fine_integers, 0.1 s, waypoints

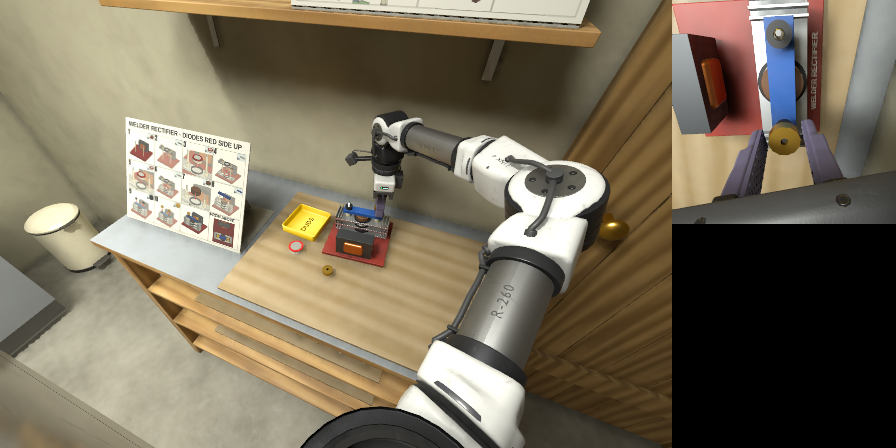R 827 146 952, 0 0 -100, 96 28 0, 34. Base. Head 23 44. Camera 246 31 1456, 66 27 -70, 38 -92 0
82729,14632,95202,-18856,-25066,-17,3405,0,0,0,3938,7725

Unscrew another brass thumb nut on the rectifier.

82770,14587,95216,-23622,-20699,-40,5,-11,0,-1,3950,7717
